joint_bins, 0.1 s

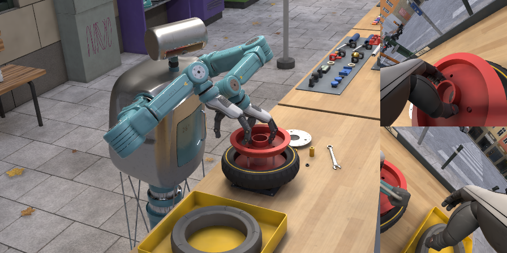R joints 127 65 -76 126 88 -96 60, 448 -263 272, -1 0 -100, 100 0 -1, 75, tips 15 2 124, 21 92 125, 4 92 125. L joints 126 -8 -97 90 85 -103 124, 462 -65 166, -2 2 -100, -87 -50 0, 50, tips 14 -13 124, 22 -78 126, 4 -79 126. Torso joints 222. Base. Camera 1063 -1564 1020, -45 78 -44, 88 47 -8

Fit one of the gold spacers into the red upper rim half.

128 128 128 128 128 128 128 198 128 128 128 128 128 128 128 128 128 127 128 127 130 127 129 131 95 128 128 128 128 128 128 128 128 128 128 128 128 128
